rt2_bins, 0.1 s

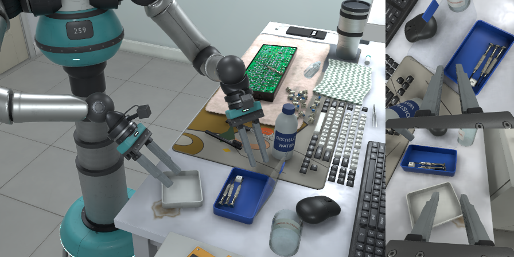R 422 152 76, 45 61 -65, 80 -59 0, 39. L 428 370 80, 52 17 -84, 3 -98 -19, 22. Camera 1176 -11 741, -79 23 -57, 27 96 0

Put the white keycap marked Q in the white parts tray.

0 126 111 129 128 128 128 131 127 126 126 124 127 142 185
